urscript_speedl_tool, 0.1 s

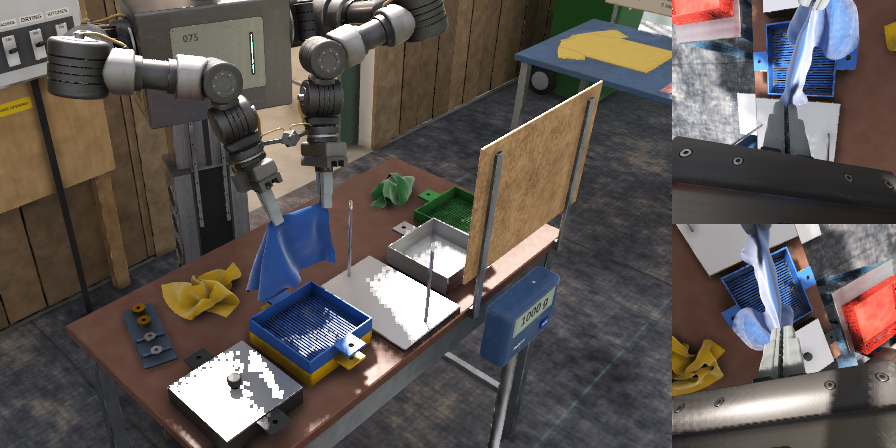R -112 749 1154, 36 91 -21, 50 -38 -78, 2. L -16 749 1214, 4 91 -42, -50 38 78, 2. Base. Camera 1049, 0 55 83, 100 -1 0

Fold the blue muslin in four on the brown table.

speedl(in_tool([-0.005, -0.100, -0.042, -0.01, -0.06, 0.17]), a=5) # right
rq_move(255) # right
speedl(in_tool([0.018, 0.085, -0.037, 0.00, 0.08, 0.20]), a=5) # left
rq_move(255) # left
set_base([0.000, 0.000, 0.00])
